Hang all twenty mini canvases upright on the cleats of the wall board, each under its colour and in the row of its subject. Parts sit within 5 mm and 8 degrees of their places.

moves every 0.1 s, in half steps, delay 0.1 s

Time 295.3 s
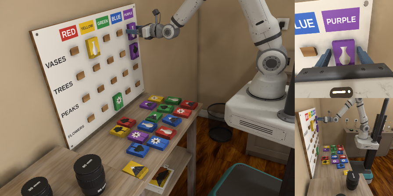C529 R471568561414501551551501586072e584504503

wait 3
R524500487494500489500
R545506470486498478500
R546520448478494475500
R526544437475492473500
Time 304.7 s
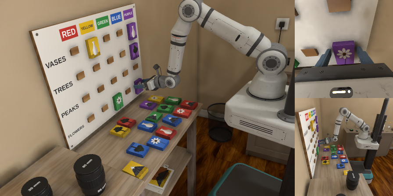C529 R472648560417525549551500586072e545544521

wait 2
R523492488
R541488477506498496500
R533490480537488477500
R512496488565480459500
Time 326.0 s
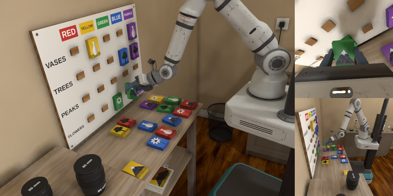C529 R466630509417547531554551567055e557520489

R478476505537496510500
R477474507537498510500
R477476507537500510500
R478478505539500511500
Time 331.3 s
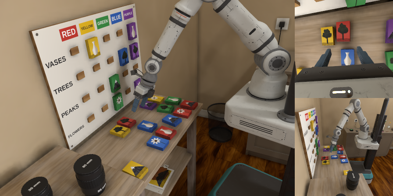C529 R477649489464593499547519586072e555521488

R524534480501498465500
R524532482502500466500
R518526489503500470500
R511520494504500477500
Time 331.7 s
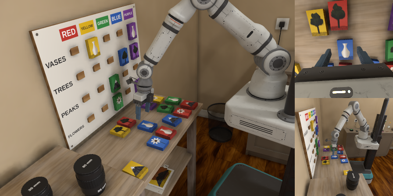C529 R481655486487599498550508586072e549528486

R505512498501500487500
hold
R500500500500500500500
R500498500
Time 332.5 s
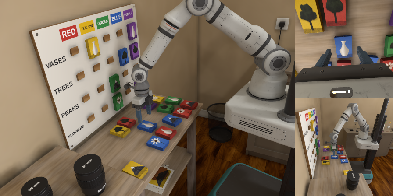C529 R483659484501600500550500586072e546531485

R501560498
R501562498
R500540500500500500482
R500522500
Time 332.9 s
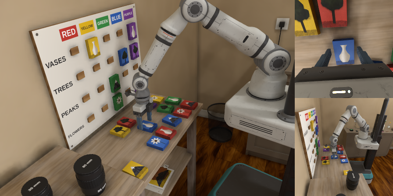C529 R483669484501600500550500586072e542537485

R500512500
hold
hold
hold
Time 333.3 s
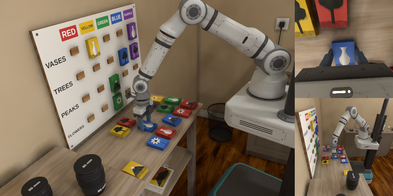C529 R483671484501600500550500586056e540539485

hold
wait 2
R500470500508500512500
R498436504513500525500
R493414510507498534500
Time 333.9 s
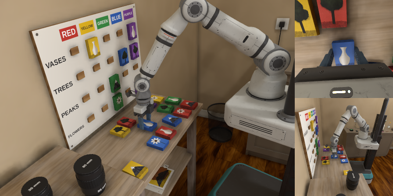C529 R483670484498600502550500586055e542537484

R490412522498496534500
R485412533495496535500
R484410535497498536500
R485412537501498536500
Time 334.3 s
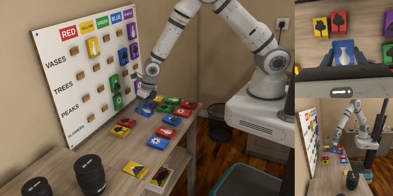C529 R481649489469595502547513587055e555522486

R484414539504498535500
R484416539506500536500
R484416539508500536500
R485416542510500535500
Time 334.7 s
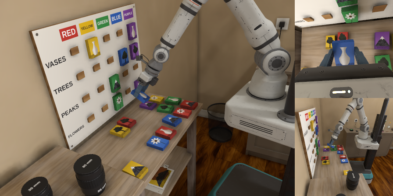C529 R477631497445584505542522588055e568511490

R486416544513502534500
R486418546516504533500
R486418544518504532500
R487418543519504531500
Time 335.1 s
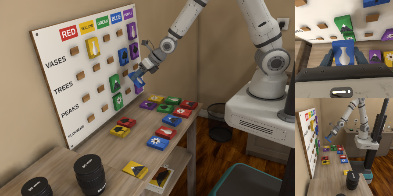C529 R475615505428569512537524590055e579505491

R489420543519506531500
R487420543522508530500
R487420543522508530500
R489420543522508528500
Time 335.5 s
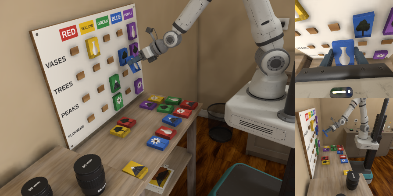C529 R472598515416549523536518591055e585502491

R489422543523510526500
R489422543523512526500
R489424543523514526500
R488426545524514524500
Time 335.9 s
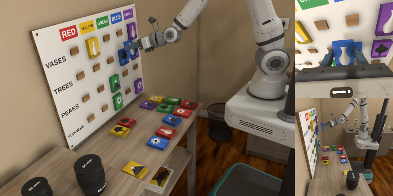C529 R469579525410523537540509591055e588501491

R487428543525514522500
R486442535520514518500
R488460527514512513500
R491480516507506508500
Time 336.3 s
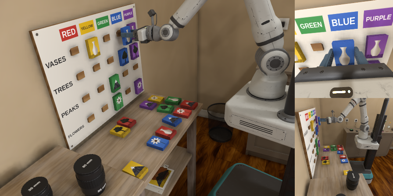C529 R466565534413504549549501587055e587502492

R498492505
hold
hold
R483500508
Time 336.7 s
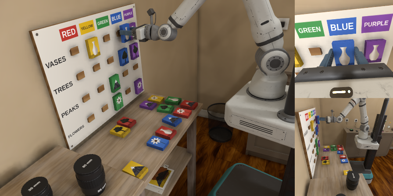C529 R466564535413501550550501587055e586502492

R468500518
R467504520
R478506514
R489514506501500503500
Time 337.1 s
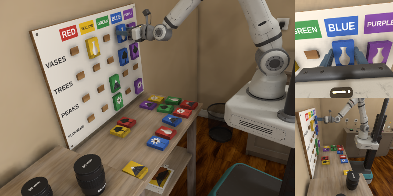C529 R461564538413501550550501587055e582504494

R495524502
R496520500500500500500
hold
hold
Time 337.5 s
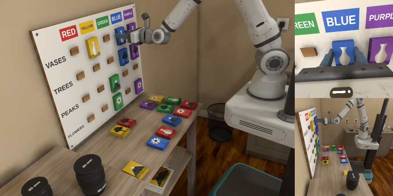C529 R459568539414500550550501586055e578506495

hold
hold
R502500501500500500517
hold
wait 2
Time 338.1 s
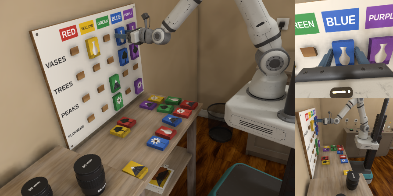C529 R459568539414500550550501586060e578506495

hold
hold
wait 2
R522502486492500488500
R546508472487498476500
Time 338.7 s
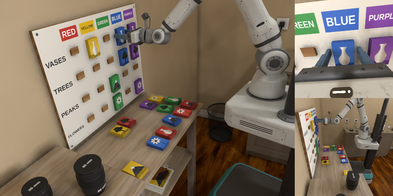C529 R459568539414501550550501586072e578506495

R561526466483494470500
R557556471481490469500
R547576480481488469500
R542582484482488468500
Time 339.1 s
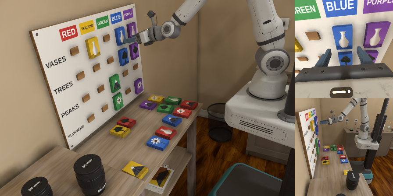C529 R471576532414526544546502589072e590501492

R542584486482490468500
R541586488482492468500
R538588489482494468500
R536586488483494466500
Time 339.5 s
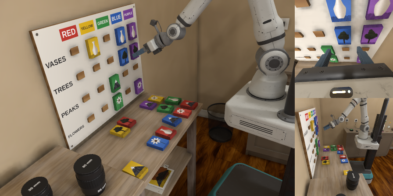C529 R480594529420550533540504592072e592500493

R536586488483496466500
R537584491483496466500
R537584491483496466500
R535582492483498466500
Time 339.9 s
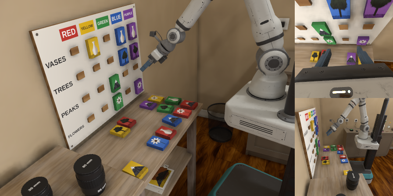C529 R488612527435572523538506592072e588502495

R535582492485498465500
R535580492485498465500
R536580492487498466500
R535580492488498464500
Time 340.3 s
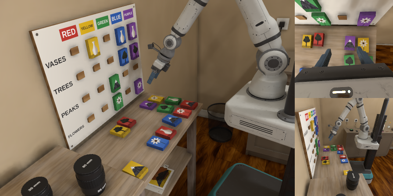C529 R495630525455588512538507592072e580506499

R535578492488498464500
R534576493488498464500
R534576493490498465500
R531574494492498464500
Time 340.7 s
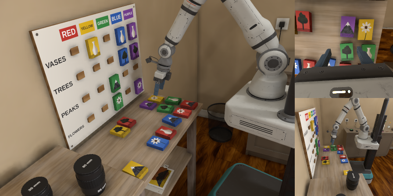C529 R503646523480598504538504592072e569513503

R526562496494498469500
R519546498497500479500
R510524498499500488500
R503508497
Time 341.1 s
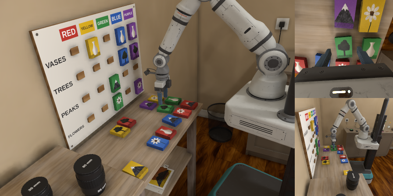C529 R508659523500600500538500592072e558522507

hold
hold
R500530500
R500558500
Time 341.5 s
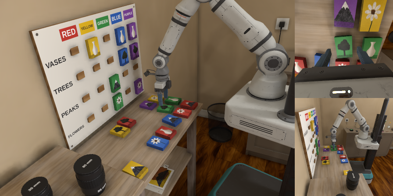C529 R508659522500600500538500593072e557523507

R500560500
R500540500500500500482
R500522500
R500512500
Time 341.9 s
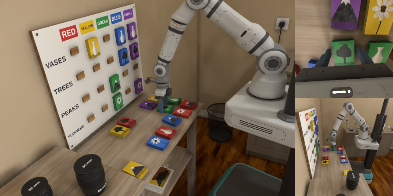C529 R508670522501600500538500593072e551530509

hold
hold
hold
hold
hold
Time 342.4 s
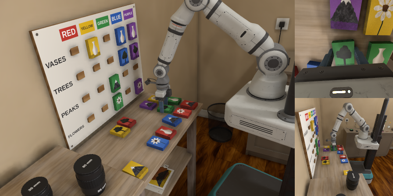C529 R508671522501600500538500593055e550531509

hold
R498468499505500513500
R496438500510500526500
R488424497509500533500
R474430495508502536500
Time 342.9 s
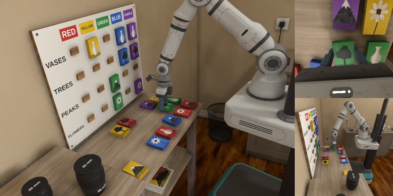C529 R507665522491600504538500593055e555525507

R461434493508502536500
R458434492509500537500
R454434490510500535500
R452436489510500535500
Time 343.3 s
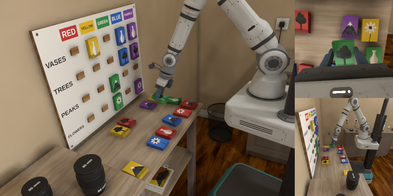C529 R501652521469594509538504592055e565515503

R450436488512500536500
R450434488514502537500
R450432488515502535500
R450434488515502535500
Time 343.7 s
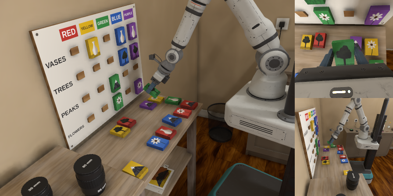C529 R491639519445582517537506593055e571511498

R450434490515502535500
R450434490516502533500
R449432488517502534500
R450432488517504534500
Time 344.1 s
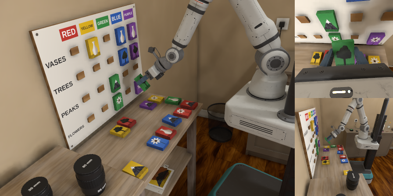C529 R480625517427563526537505593055e572509493

R450432490518506532500
R449434492518506532500
R450436490518508532500
R451434491518510532500
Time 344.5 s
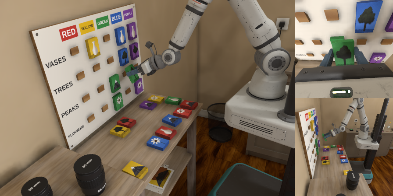C529 R468608515414536536540502592055e570510489

R452436494518510532500
R454442495516512532500
R459454499513512525500
R469468501509508519500
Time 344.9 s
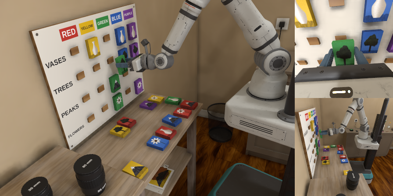C529 R457595513412511546547500588055e564514486

R484484501506504511500
R496494500
hold
hold
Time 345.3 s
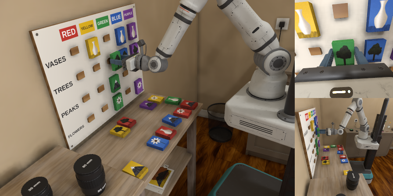C529 R453591513414500550550501586055e560517485

R484500510
R469500519
R468502518
R476504513
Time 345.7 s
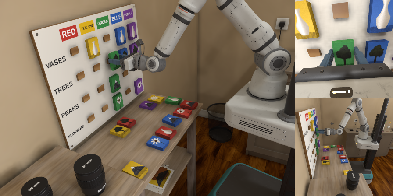C529 R451591514413500550550501587055e559518486

R488516508
R494524504
R497518501
hold
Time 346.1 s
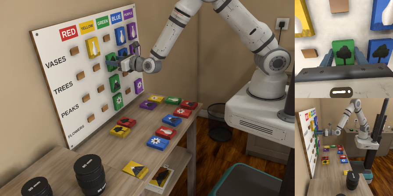C529 R446593517413500550550501587055e556521487

hold
R502500501500500500517
hold
hold
R501500498
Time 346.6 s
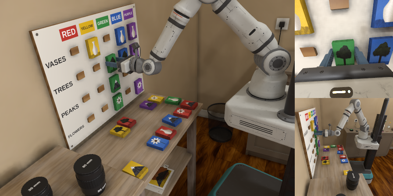C529 R446595517413500550550501587058e555522487

hold
hold
hold
hold
R524500487492500488500
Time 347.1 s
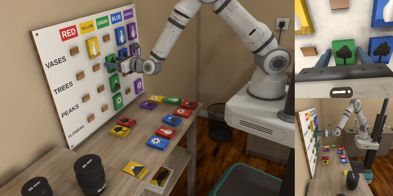C529 R446595517413500550550501587072e555522487

R548504476485500475500
R564514481485494471500
R565534497485488469500
R564550514484488467500
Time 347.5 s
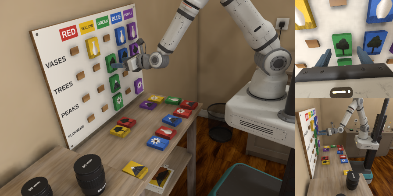C529 R456597513414519547547500588072e564514486

R565554521483490466500
R564558525483492466500
R562560528482494468500
R561560530484496468500
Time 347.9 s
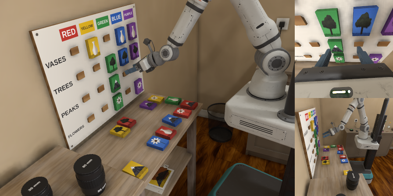C529 R470609518419545536541501591072e573509490

R563560531484498467500
R563562531483498466500
R562560533483498466500
R560560532483500466500
